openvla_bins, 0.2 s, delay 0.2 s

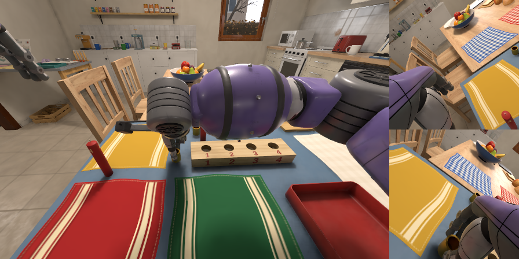R -60 66 406, 0 82 57, -6 -57 82, 22, tips 14 26 124, 25 62 126, 6 65 125, -10 42 57. L -318 -80 229, 0 82 57, 5 57 -82, 96, tips 15 12 123, 21 -106 124, 4 -106 125, -13 -107 122. Base. Camera 332, 0 -82 -57

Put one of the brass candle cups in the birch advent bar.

137 114 121 128 128 128 20 128 128 128 128 128 128 128 128 128 128 128 128 128 128 128 128 128 128 255 128 128 128 128 128 128 128 128 128 128 128 128 128 128 128
